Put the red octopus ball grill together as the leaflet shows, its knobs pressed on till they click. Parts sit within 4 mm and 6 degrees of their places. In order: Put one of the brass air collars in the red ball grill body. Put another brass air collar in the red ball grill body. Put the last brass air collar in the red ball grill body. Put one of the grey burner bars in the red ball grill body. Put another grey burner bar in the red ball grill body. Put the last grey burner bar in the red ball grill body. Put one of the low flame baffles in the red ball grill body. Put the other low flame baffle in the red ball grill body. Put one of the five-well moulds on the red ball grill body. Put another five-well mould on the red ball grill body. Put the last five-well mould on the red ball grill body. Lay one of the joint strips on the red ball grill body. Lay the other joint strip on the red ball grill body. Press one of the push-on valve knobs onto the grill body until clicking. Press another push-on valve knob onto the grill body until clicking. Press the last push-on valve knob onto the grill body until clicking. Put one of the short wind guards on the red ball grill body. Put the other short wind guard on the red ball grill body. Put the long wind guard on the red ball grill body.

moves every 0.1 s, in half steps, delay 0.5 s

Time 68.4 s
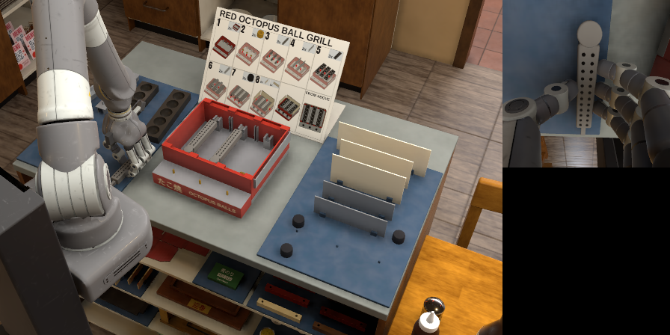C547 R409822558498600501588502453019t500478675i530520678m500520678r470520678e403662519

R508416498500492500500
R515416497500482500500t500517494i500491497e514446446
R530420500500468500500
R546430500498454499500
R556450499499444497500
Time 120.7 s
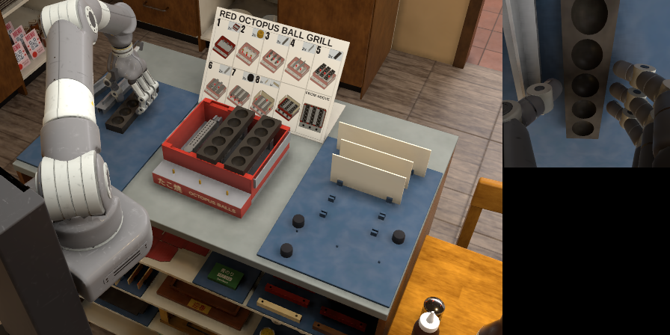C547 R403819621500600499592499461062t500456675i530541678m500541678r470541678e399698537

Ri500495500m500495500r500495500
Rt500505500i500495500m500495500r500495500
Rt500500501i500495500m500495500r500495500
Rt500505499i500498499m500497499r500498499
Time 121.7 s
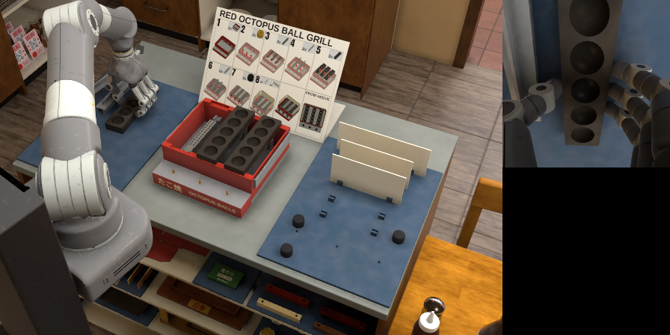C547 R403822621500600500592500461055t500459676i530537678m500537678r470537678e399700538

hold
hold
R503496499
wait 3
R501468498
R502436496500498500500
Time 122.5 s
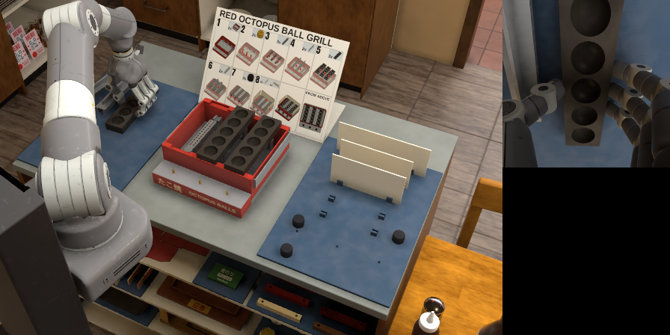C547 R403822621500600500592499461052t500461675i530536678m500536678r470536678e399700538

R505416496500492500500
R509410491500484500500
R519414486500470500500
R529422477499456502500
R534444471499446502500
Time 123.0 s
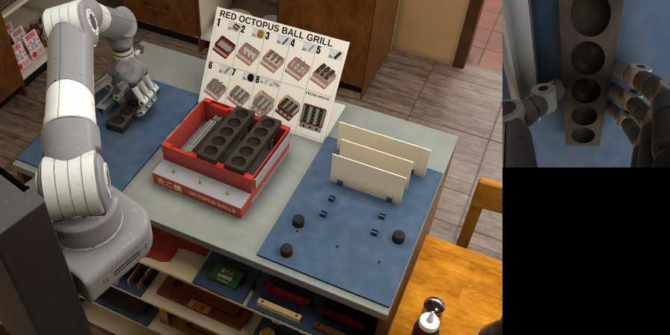C547 R403820621500600499592499461052t500461675i530536678m500536678r470536678e399698537

R540464469500442500500
R540482469498440499500
R538490468498438499500
R539494467499438502500
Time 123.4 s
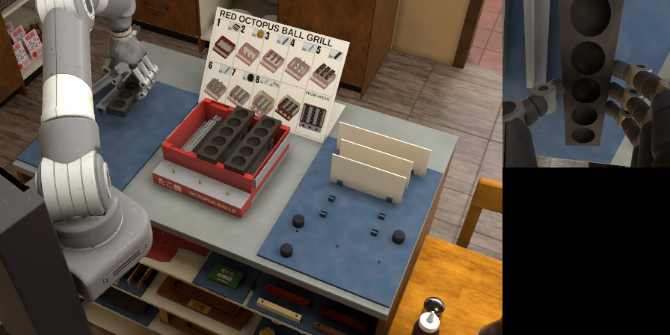C547 R407800618501600500598499479052t500461675i530536678m500536678r470536678e402680531

R541494468499440502500
R541494468500440500500
R539494467500438500500
R539494467499438502500
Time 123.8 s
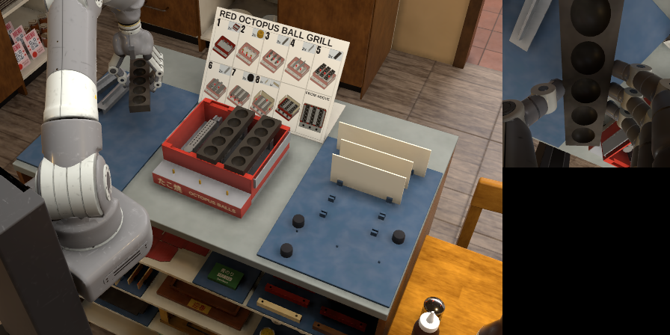C547 R414794612500600500598500519052t500461675i530536678m500536678r470536678e408673528

R541494468498440499500
R541494468498440499500
R538494468499438502500
R541494468499438502500
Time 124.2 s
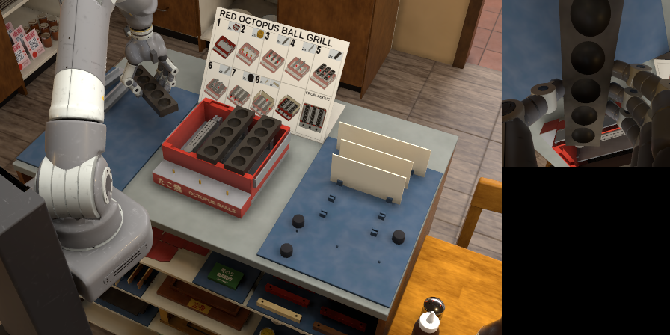C547 R424794604500600500574500567052t500461675i530536678m500536678r470536678e419666523

R541496468500440500500
R540494469500440500500
R538494468500440500500
R539496467500440500500
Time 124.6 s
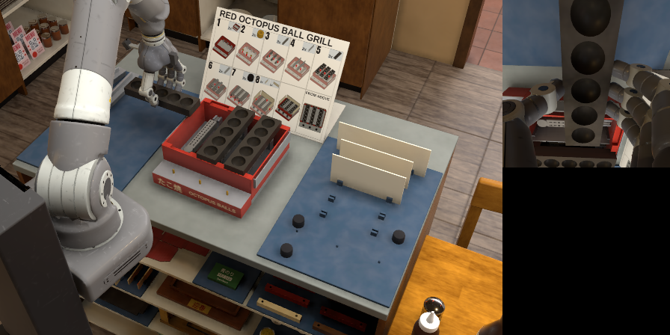C547 R432793598500600500540500592052t500461675i530536678m500536678r470536678e426663520

R541494468500438500500
R541494468500438500500
R539496467499440502500
R539500467497440501500
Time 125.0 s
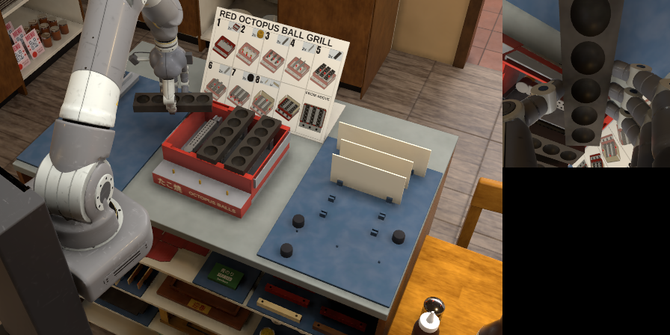C547 R442793590500600500486500599052t500461675i530536678m500536678r470536678e438659514

R538502468500442500500
R530506475500452500500
R521510482500464500500
R511508492500482500500
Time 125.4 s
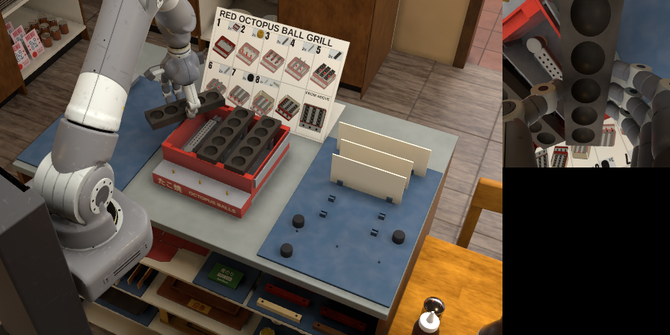C547 R450793584500600500447500585052t500461675i530536678m500536678r470536678e445658510

R502500496
hold
hold
R502504501
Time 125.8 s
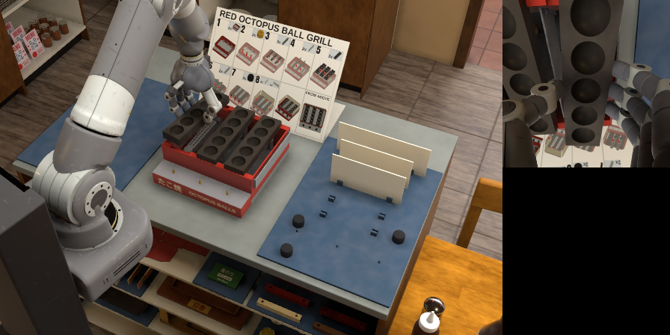C547 R458795577500600500414500551052t500461675i530536678m500536678r470536678e454658505

R502512501
R500512500
R500508500503498499500
R500508500
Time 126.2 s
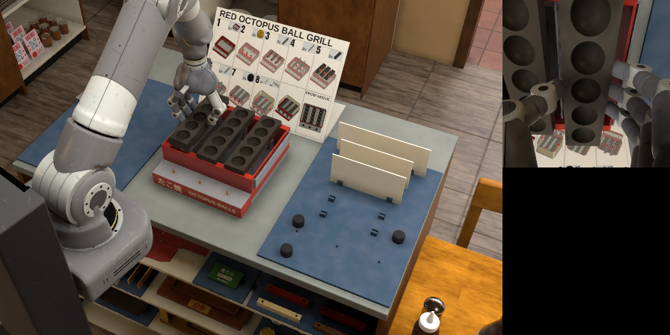C547 R459796577500600500412500547052t500461675i530536678m500536678r470536678e454658505

R501508498500500500500
R500504500
R498498499
hold
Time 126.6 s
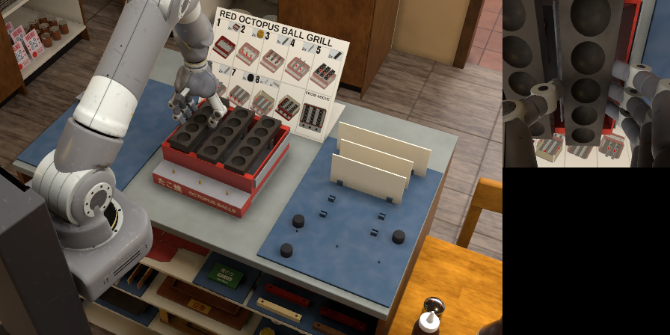C547 R460798577500600500412500547052t500461675i530536678m500536678r470536678e455660507

hold
R500500500t500523493i500487497m500487497r500487497
Rt500508498i500496499m500496499r500496499
R501498498t500499500i500501500m500501500r500501500
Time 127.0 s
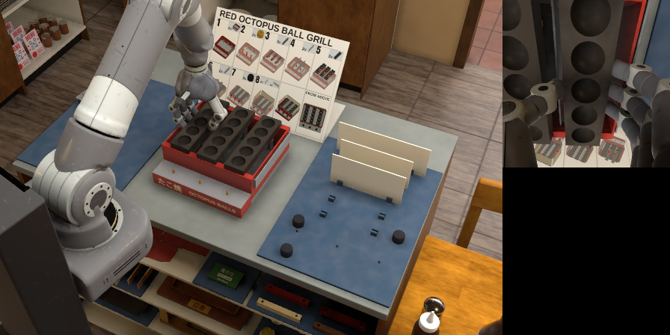C547 R460801577500600500411500546052t500461675i530536678m500536678r470536678e455661507

Rt500498500i500502500m500502500r500502500
Rt500498500i500502500m500502500r500502500
hold
Ri500501500m500501500r500501500
Rt500498500
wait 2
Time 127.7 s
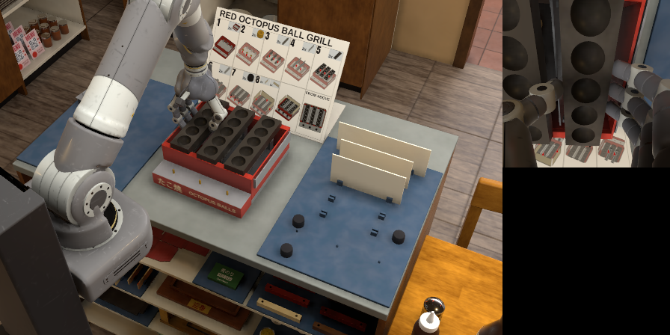C547 R459801577500600501411499546056t500459675i530539678m500539678r470539678e455661507

Rt500498500
R500494500
R500474500
R500450500t500498500
R499434497t500499500m500501500
R501428498i500501500r500501500
R500438500
R499454502
R500476500
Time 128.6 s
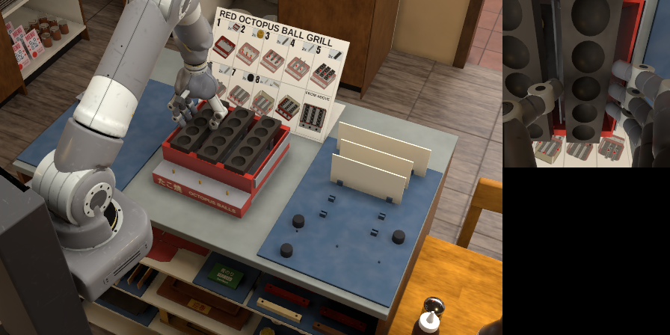C547 R460797577500600501411500546059t500458675i530539678m500539678r470539678e454658505

hold
hold
hold
hold
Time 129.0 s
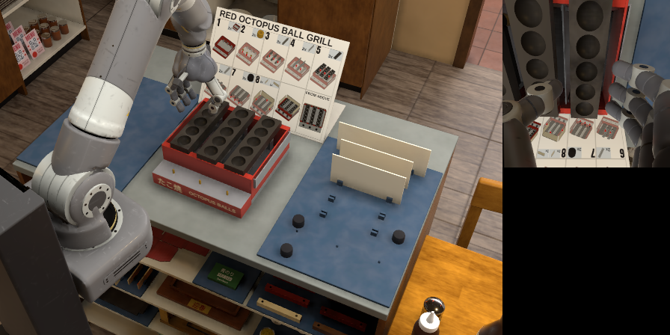C547 R460784577500600501411499546060t500457675i530540678m500540678r470540678e452652500

hold
hold
R499502502
hold
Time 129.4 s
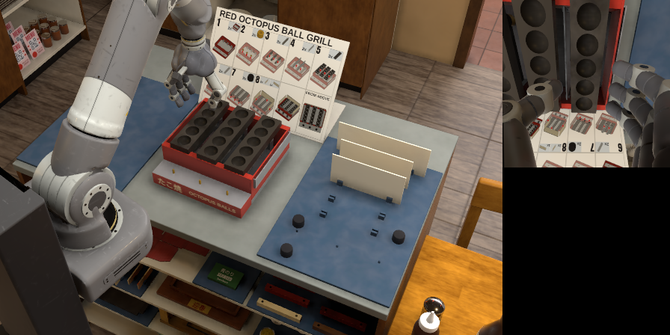C547 R460780577500600501411500546060t500457675i530540678m500540678r470540678e451651498

R500500500
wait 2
B498500504
B493500516
B485500533
R494498499 B478499549
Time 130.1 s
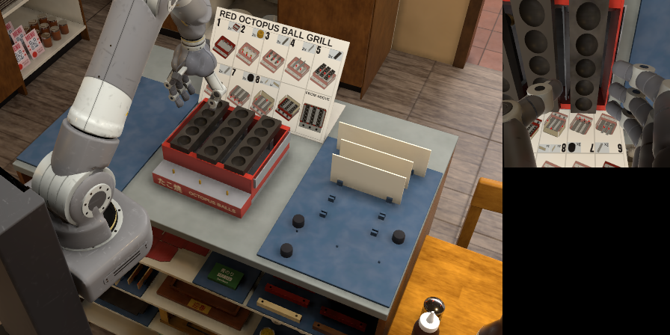C547 R459781577500600501411500546060t500457675i530540678m500540678r470540678e451651499

B473498561
B471498567
B470498566
B471498564
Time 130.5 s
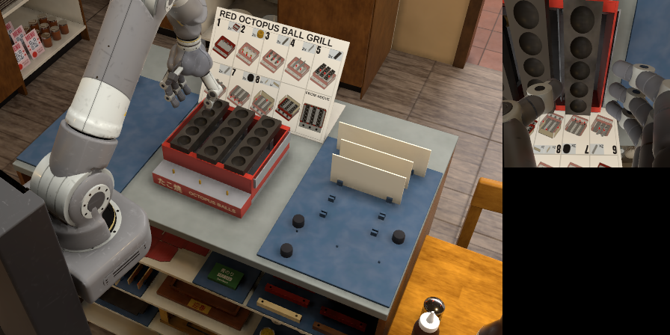C547 R454781577499600500410499544060t500457675i530540678m500540678r470540678e450651498

B474498556
B480499544
B487499528
B495499512
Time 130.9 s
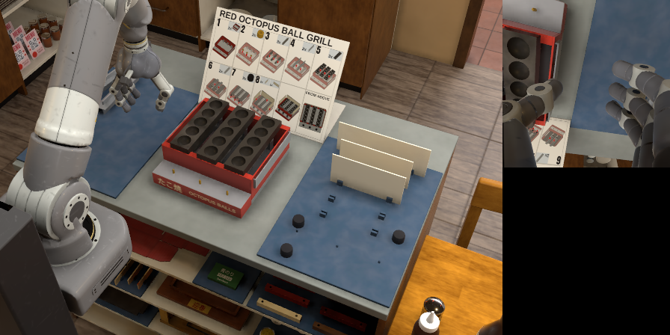C547 R415781572500600500403500524060t500457675i530540678m500540678r470540678e426651494

R505500503 B504499510
B514500522
R499502502 B522500540
R495502502 B528501552
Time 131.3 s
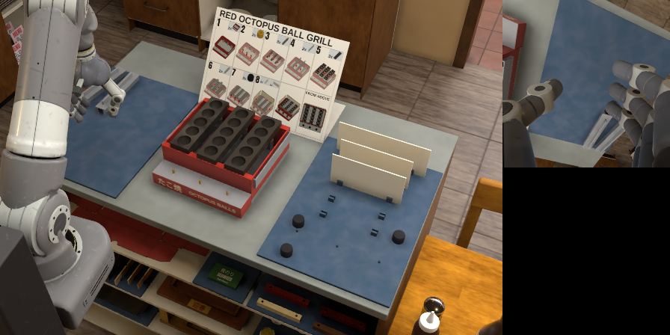C547 R391781565500600501401500511060t500457675i530540678m500540678r470540678e414651490

B533501561
R498500499 B535501565
B533501564
R498500499 B530501558
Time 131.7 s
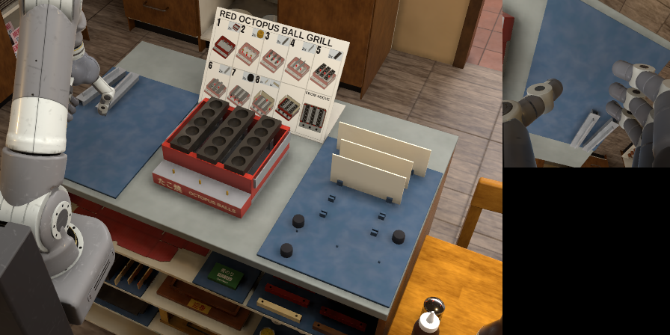C547 R381781569499600501400499503060t500457675i530540678m500540678r470540678e408651495

B524501546
B516500531
R503498499 B507500514
R505498498
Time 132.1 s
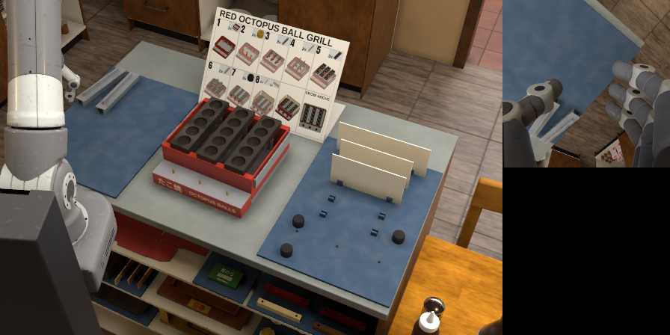C547 R354781578499600500401499484060t500457675i530540678m500540678r470540678e394651511

hold
hold
hold
hold
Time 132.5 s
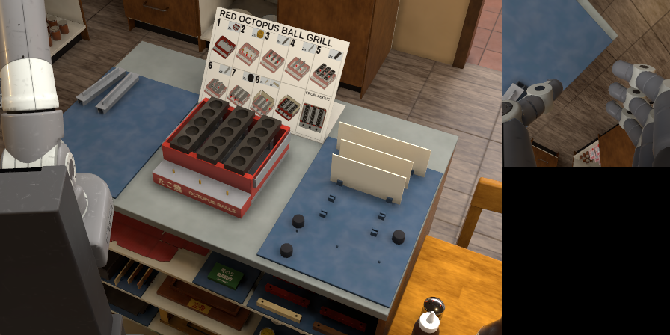C547 R339781581500600500403500474060t500457675i530540678m500540678r470540678e386651518

hold
R517500519500506500500
R535502540500514500500
R544508549500518500500
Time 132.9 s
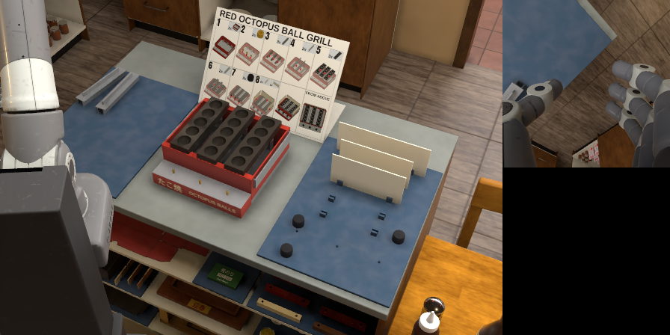C547 R339781581500600500403500474060t500457675i530540678m500540678r470540678e386651518

R544514549500518500500
R542520548500518500500
R539522549500516500500
R542522548501516498500
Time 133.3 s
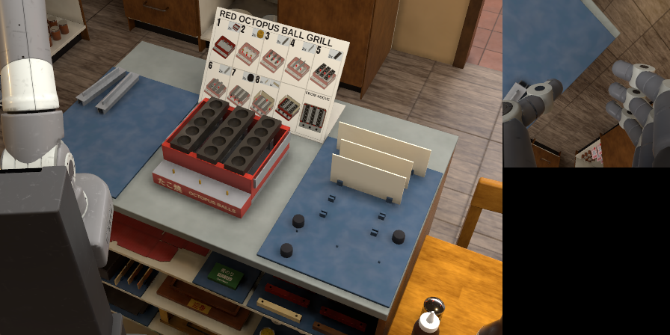C547 R343781585500600500402500480060t500457675i530540678m500540678r470540678e388652519

R543520547501518498500
R540520547500518500500
R544522549500516500500
R544524549501516498500
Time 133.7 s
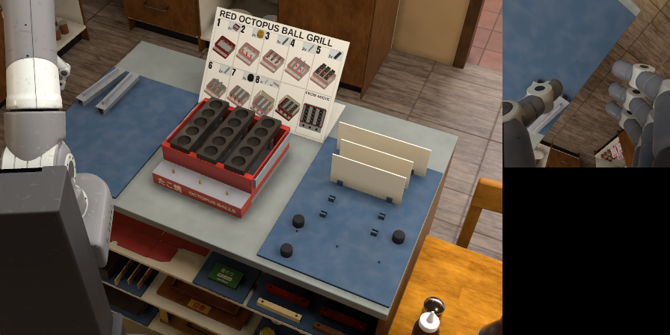C547 R353785596500600500400500493060t500457675i530540678m500540678r470540678e390658525

R542522548501518498500
R540522547501518498500
R542522548503516499500
R544522549502516501500
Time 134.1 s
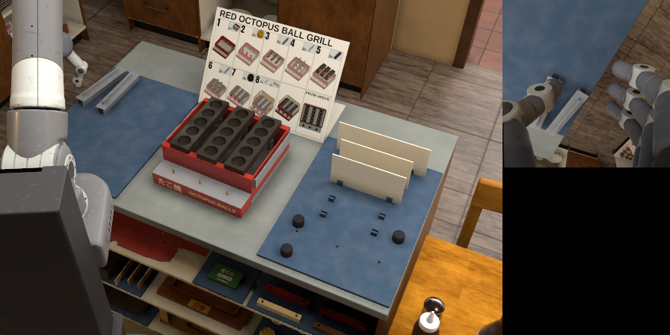C547 R361789605500600499400500505060t500457675i530540678m500540678r470540678e392663530

R545522548500518500500
R543524547501518498500
R540524547501516498500
R540526547501516498500
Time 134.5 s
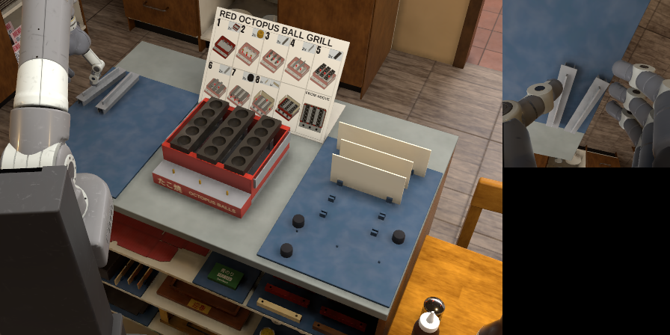C547 R371795618501600499402501520060t500457675i530540678m500540678r470540678e394674537

R538528546503516499500t500503500i500496500m500496500r500496500
R533530539503514499500t500511500i500489500m500488500r500488500
R527528529500510500500i500489500
R515516515t500511500i500489500m500488500r500489500
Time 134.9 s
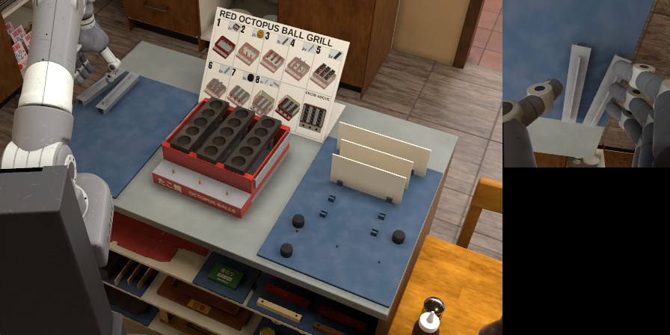C547 R381800629502600498406502533060t500457675i530540678m500540678r470540678e396686543

R504504505503502499500t500511500i500489500m500488500r500489500
Rt500511500i500489500m500490500r500490500
R498500499t500510500i500496500m500495500r500496500
Rt500504500i500496500m500497500r500496500
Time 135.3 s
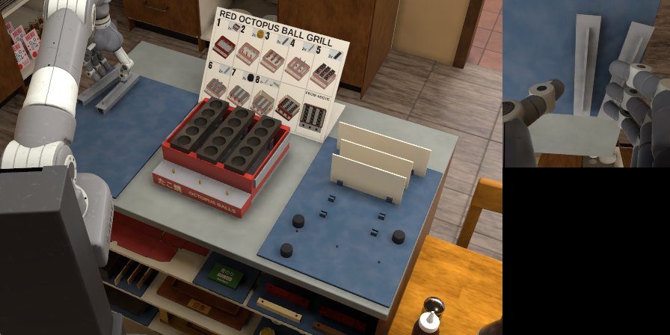C547 R389807637502600498410502543044t500464675i530532678m500531678r470531678e397700548

Rt500504500
Rt500503499i500497499m500497499r500497499
R500504500t500499500i500501500m500499500r500501500
R502518501t500505498i500497499m500496499r500497499
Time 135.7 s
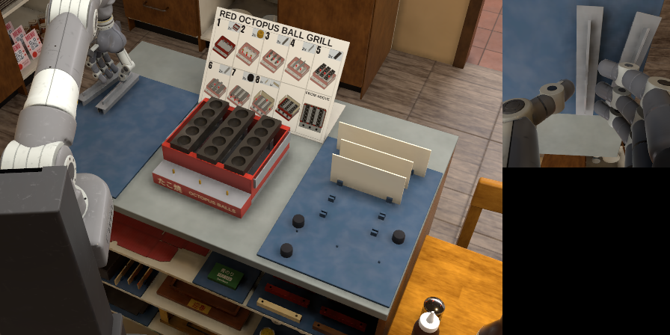C547 R389807638502600499410502544023t500474675i530521678m500521678r470521678e397700548

R500530500t500499500i500501500m500501500r500501500
R500534500t500505499i500498500m500498500r500498500
R500530500t500509497i500496499m500496499r500496499
R501526498t500511496i500494498m500494498r500494498
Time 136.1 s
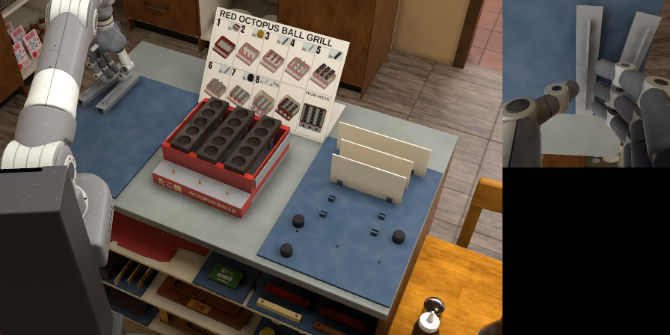C547 R389808638502600499410502544016t500479675i530519677m500518678r470519677e397700548

R500516500t500497502i500501501m500502501r500501501
R500506500
Rt500491504r500504502
R500500500
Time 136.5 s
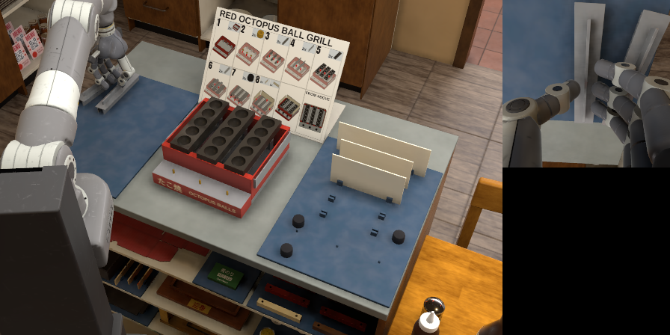C547 R389814638502600499410502544013t500481674i530518677m500517678r470518677e397704548

Rt500504501i500495500m500495500r500495500
Rt500505500i500495500r500495500
Ri500495500m500494500r500495500
Rt500506500i500495500m500494500r500495500
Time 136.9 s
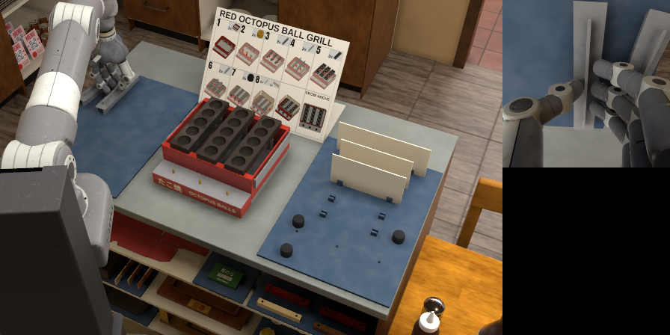C547 R389817638502600499410502544012t500482675i530517678m500517678r470517678e397707549

Rt500505500i500495500m500495500r500495500
Rt500505500i500495500m500495500r500495500
Rt500502499i500499499m500498499r500499499
Rt500513493i500494497m500492496r500493497
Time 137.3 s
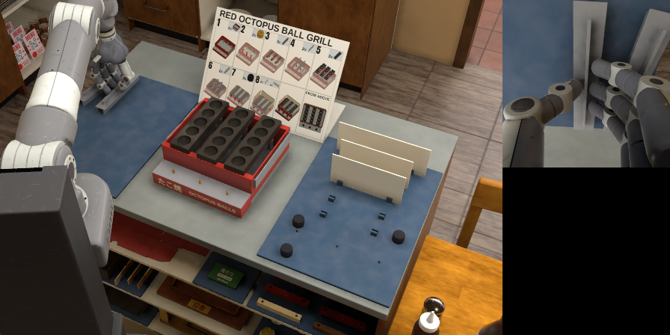C547 R389817638502600499410502544006t500484676i530514678m500513678r470513678e397707549

Rt500524487i500489494m500487493r500488494
Rt500529483i500485493m500484492r500485493
hold
Rt500527485m500484493
Rr500485493
